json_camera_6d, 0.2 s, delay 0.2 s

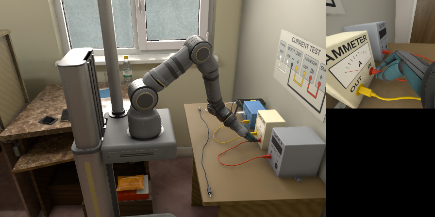R 395 131 1128, 80 53 28, 1 46 -89, 0, tips 6 31 104, 13 48 106, 6 38 52. Base. Camera 693, -3 -88 -47
{"arm": {"position": [0.395, 0.131, 1.128], "rotation": [0.597, -0.717, -0.361, 0.011, 0.457, -0.890], "gripper": 0.000, "thumb": [0.006, 0.031, 0.104], "index": [0.013, 0.048, 0.106], "middle": [0.006, 0.038, 0.052]}, "base": [0.000, 0.000, 0.000]}

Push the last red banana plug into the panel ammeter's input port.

{"arm": {"position": [0.396, 0.132, 1.129], "rotation": [0.592, -0.721, -0.360, 0.014, 0.456, -0.890], "gripper": 0.001, "thumb": [0.006, 0.029, 0.104], "index": [0.013, 0.049, 0.106], "middle": [0.006, 0.038, 0.053]}, "base": [0.000, 0.000, 0.000]}
